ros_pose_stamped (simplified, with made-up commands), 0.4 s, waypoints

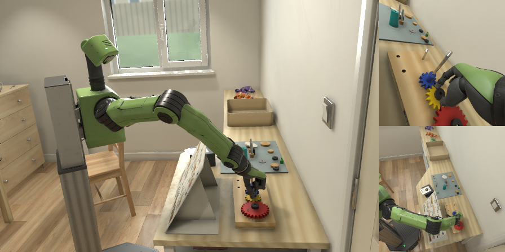R 515 -480 68, 1 1 -100, 100 10 1, 5, tips 3 33 125, 28 61 126, 6 45 70, -10 42 62. Base. Camera -103 -1413 737, 35 88 -32, 92 -39 -6
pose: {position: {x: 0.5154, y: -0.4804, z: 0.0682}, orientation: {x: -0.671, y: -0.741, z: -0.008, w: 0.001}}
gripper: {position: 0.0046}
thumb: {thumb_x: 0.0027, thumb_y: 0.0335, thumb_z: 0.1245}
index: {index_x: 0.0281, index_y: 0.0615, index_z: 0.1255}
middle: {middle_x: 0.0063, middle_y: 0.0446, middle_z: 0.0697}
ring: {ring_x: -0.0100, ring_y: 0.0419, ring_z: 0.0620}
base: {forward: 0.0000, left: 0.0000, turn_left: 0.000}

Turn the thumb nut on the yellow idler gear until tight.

pose: {position: {x: 0.5151, y: -0.4800, z: 0.0678}, orientation: {x: -0.671, y: -0.741, z: -0.009, w: 0.001}}
gripper: {position: 0.0000}
thumb: {thumb_x: 0.0191, thumb_y: 0.0450, thumb_z: 0.1200}
index: {index_x: 0.0182, index_y: 0.0504, index_z: 0.1206}
middle: {middle_x: 0.0063, middle_y: 0.0446, middle_z: 0.0689}
ring: {ring_x: -0.0100, ring_y: 0.0419, ring_z: 0.0612}
base: {forward: 0.0000, left: 0.0000, turn_left: -0.001}
